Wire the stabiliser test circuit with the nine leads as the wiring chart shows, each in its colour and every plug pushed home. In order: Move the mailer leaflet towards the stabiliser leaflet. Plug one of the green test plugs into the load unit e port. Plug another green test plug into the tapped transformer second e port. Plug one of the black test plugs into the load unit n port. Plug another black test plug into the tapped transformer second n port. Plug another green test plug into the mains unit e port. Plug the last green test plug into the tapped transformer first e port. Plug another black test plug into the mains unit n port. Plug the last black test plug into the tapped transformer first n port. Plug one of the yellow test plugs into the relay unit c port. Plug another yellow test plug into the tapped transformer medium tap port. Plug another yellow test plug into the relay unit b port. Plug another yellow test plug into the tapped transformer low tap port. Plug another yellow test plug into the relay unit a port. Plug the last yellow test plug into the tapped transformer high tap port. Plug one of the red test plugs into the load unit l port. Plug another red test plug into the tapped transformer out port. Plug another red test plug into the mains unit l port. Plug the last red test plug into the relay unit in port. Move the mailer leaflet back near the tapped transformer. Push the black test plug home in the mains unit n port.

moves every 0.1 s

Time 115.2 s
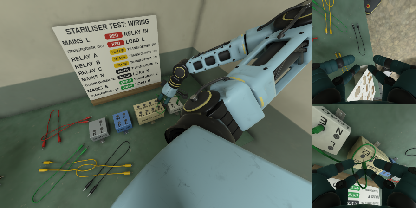C550 R508620352468594505456489411033t519476609i519524609m481511630r481494628e578522317 L370570212500600500518500402032t519524609i519476609m481483631r481516631e409528147 E443550

R500500499501500501500
hold
hold
hold
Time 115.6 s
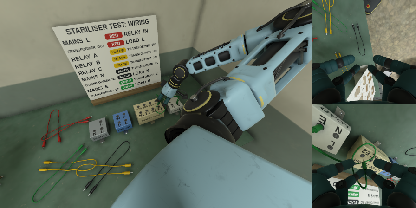C550 R508620352467594505456489411033t519476609i519524609m481511630r481494628e578522317 L370570212500600500518500402032t519524609i519476609m481483631r481516631e409528148 E443550

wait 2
R501503500500500499500
R501507500500500498500
R501510500
R501510500
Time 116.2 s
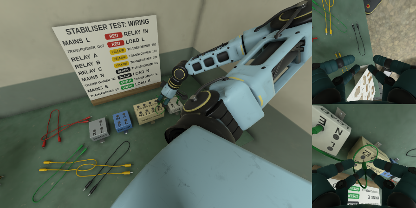C550 R508621352468595505455490411033t519476609i519524609m481511630r481494628e577522318 L370570212500600500518500402032t519524609i519476609m481483631r481516631e409528148 E443550

R501510500
R501509499
R501506499
hold
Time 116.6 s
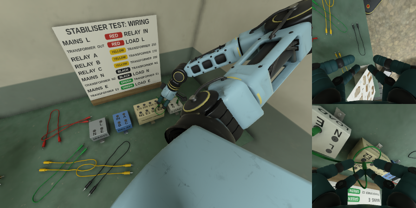C550 R508625352468595505455490411033t519476609i519524609m481511630r481494628e577523320 L370570212500600500518500402032t519524609i519476609m481483631r481516631e409528148 E443550

hold
hold
R501505499
R501508499
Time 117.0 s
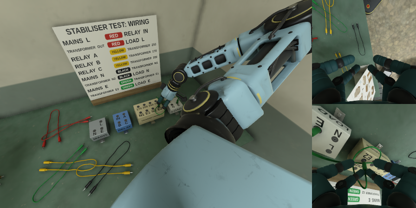C550 R508625352468595506455490411033t519476609i519524609m481511630r481494628e577523320 L370570212500600500518500402032t519524609i519476609m481483631r481516631e409528148 E443550

R501510499
R501511500
R501511499
R502512499
